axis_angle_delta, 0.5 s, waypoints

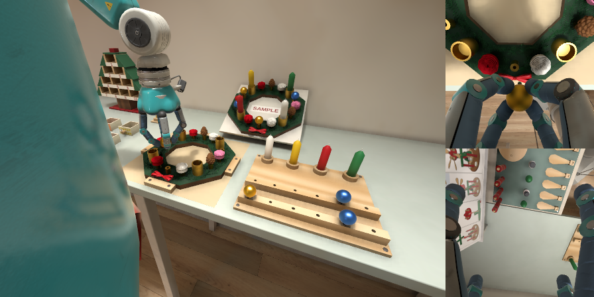R 520 -255 407, 0 0 -100, 0 100 0, 126, tips 0 -73 123, 72 0 123, 0 72 123, -72 0 123. L 228 473 103, 0 0 -100, 98 -19 0, 20, tips 0 16 123, 17 0 123, 0 -17 123, -17 0 123. Base. Head 57 31. Camera 125 75 314, 47 72 -51, 83 -55 0

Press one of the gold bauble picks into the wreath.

right position: 0.0 0.0 0.0; thumb: 0.0 0.0 0.0; index: 0.0 0.0 0.0; middle: 0.0 0.0 0.0
left position: -0.5 0.6 -0.1; rotation: 0.90 -0.35 0.25 0.4; gripper: 0.5; thumb: 0.0 -1.2 -0.6; index: -1.7 0.0 -0.9; middle: 0.0 1.9 -1.0; ring: 1.8 0.0 -0.9
base: 0.0 0.0 0.0
